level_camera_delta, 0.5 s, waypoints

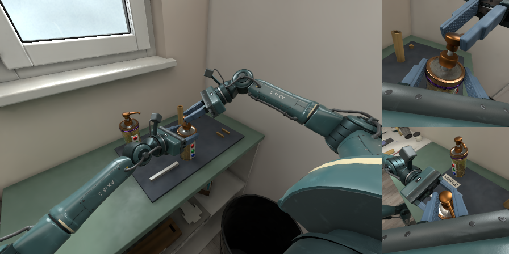R -10 300 478, -84 54 -10, -13 -1 99, 26. L -15 367 475, 63 22 75, 77 0 -64, 71. Base. Head -31 36. Camera 499, 0 59 81, 100 0 0

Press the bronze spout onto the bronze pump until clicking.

R500504500500500500475 L498502500498500502491 B499500500
